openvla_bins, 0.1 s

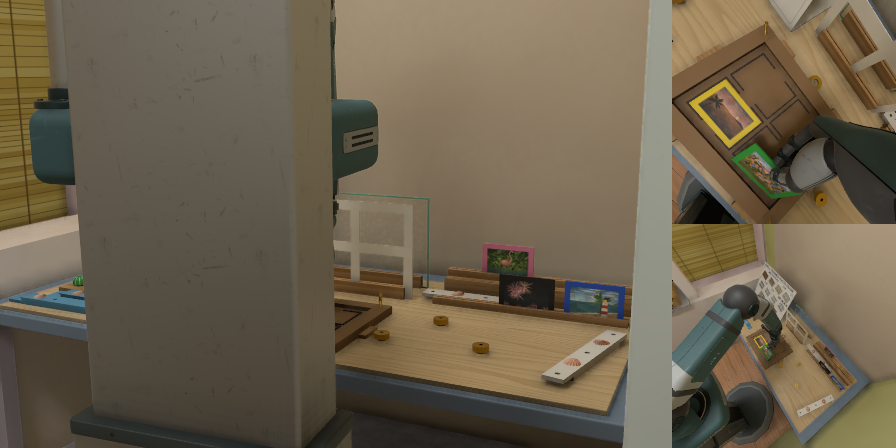R -53 117 1374, -20 83 -52, 27 56 78, 0, tips 15 38 124, 21 52 125, 4 52 125. Base. Camera 1259, -1 -98 -19

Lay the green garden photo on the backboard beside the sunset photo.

128 129 129 135 128 128 0 128 128 128 128 128 128 128 128 128 128 128 128
